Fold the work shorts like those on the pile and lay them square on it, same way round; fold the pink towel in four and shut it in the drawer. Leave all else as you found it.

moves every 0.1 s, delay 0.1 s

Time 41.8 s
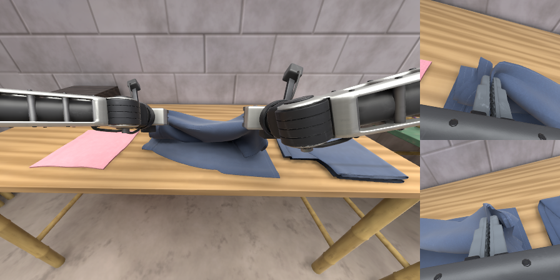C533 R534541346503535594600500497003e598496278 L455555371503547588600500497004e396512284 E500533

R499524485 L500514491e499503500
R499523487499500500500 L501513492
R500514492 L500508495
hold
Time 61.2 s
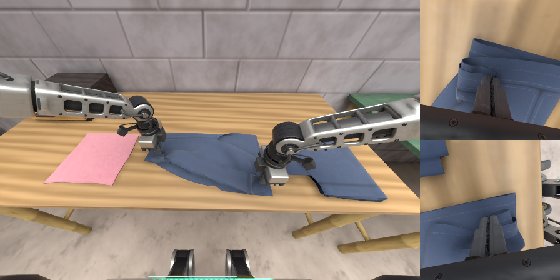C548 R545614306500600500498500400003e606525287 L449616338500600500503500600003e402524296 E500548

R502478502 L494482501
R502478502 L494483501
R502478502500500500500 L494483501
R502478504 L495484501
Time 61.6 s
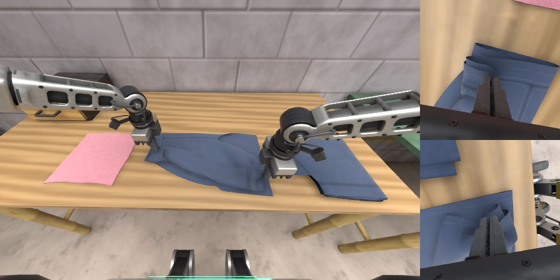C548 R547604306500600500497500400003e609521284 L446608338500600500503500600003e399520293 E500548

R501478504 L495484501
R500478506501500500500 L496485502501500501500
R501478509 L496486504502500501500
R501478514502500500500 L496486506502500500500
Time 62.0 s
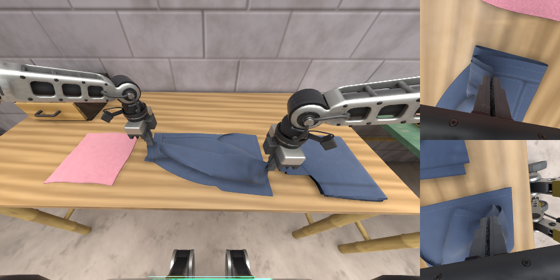C548 R547594308500600501498501400003e610517282 L444601338500600500503500600003e397518291 E500548

R501477518502500500500 L496486508502500500500
R501477521502500500500e496488500 L497487510502500500500
R502477523502500500500 L498487512502500500500e503493500
R502478525502500500500 L498488513502500500500e504493501
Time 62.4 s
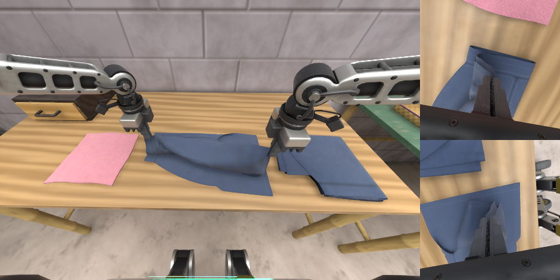C548 R548584315500600503498503400003e610513281 L443595342500600503503497600003e397515290 E500548

R502478527502500500500 L498487514502500500500
R501478527502500500500 L498488513502499500500
R501478527503500499500 L498488513502500500500
R502477526 L499488514503500500500
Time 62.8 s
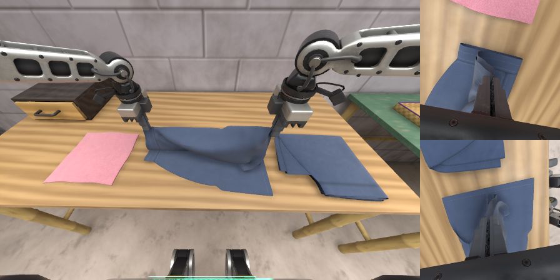C548 R548575326500600506498506400003e607509282 L442589347500600506503494600003e398513291 E500548

R502478525502500500500 L499488513
R501478524503500500500 L499488512502500500500
R501477523503500500500 L499488511503500500500
R501475523503500500500 L499487511504500500500
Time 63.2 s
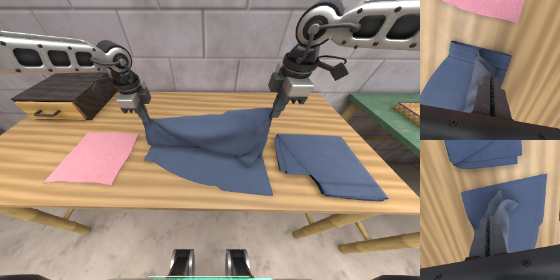C548 R549565337500600509498509400003e603506285 L442584353500600509503491600003e400511292 E500548

R501473523503500500500e489488504 L499487511503500500500
R501473523504500500500 L499487511503500500500
R501474523504500500500 L499487511503500500500
R500475523503500500500 L500487511503500500500
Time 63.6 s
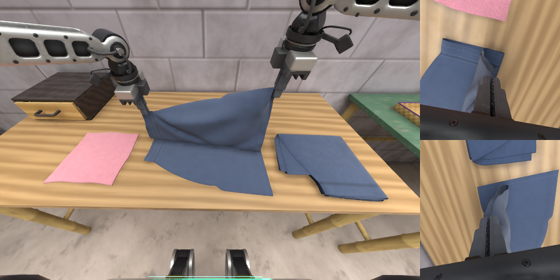C548 R550554347500599513498513401003e599502287 L441579357500599513503487599003e401510292 E500548

R500476523503500500500 L500488511503500500500
R500480523503500500500 L500490512503500500500
R501483522503500499500 L500491512503500500500
R501488521503500499500 L500494513503500500500
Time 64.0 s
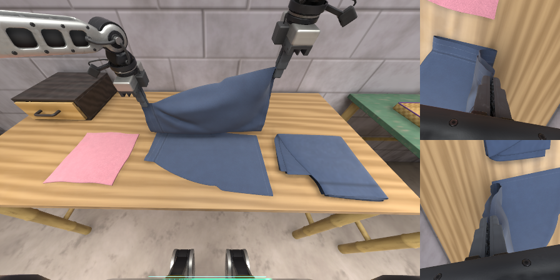C548 R550544357500598517498517402003e593499290 L441574362501598517503483598003e402509293 E500548

R500492521504501500500 L499497514503500500500
R500498521 L499500515503500500500
R501501520503500500500 L500502516503500500500
R501505519503500500500 L500505517503500500500
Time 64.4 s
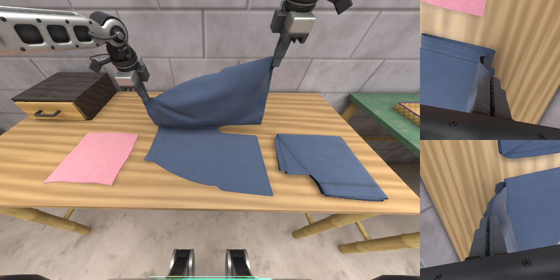C548 R550541365501598521497521402003e587499293 L441572368501598521503479598003e405509295 E500548

R501508518503500500500 L500508518
R500511518503500500500 L500510519503500501500
R500513517503500500500 L500511518
R500508510 L500507511502500500500
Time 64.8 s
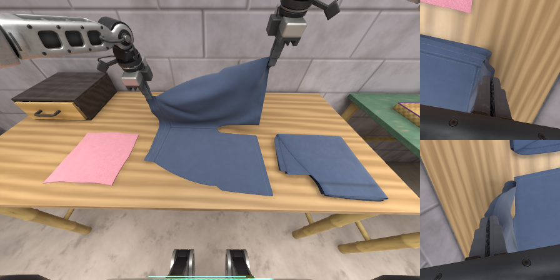C548 R550544373501597525497525403003e583502297 L441575376501597524503476597003e409513298 E500548

R500503503 L500503504
hold
hold
hold
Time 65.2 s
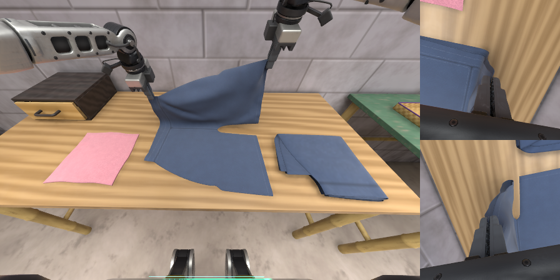C548 R550546376501597526497526404003e582503298 L441577379501597526503474597003e411514300 E500548

hold
hold
hold
hold
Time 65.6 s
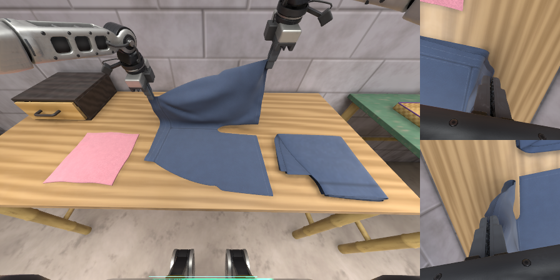C548 R550546376501597526497526404003e582503298 L441577379501597526503474597003e411514299 E500548

hold
hold
hold
hold
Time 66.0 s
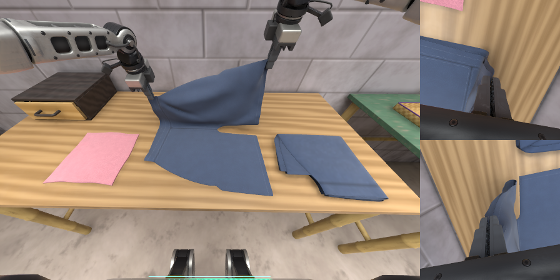C548 R550546376501597526497526404003e582503298 L441577379501597526503474597003e411514299 E500548

hold
hold
hold
hold
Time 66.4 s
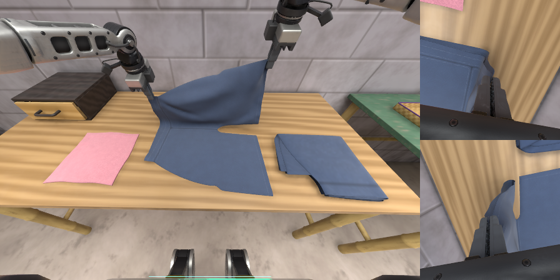C548 R550546376501597526497526404003e582503298 L441577379501597526503474597003e411514299 E500548

hold
hold
hold
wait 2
R501506499 L500500499
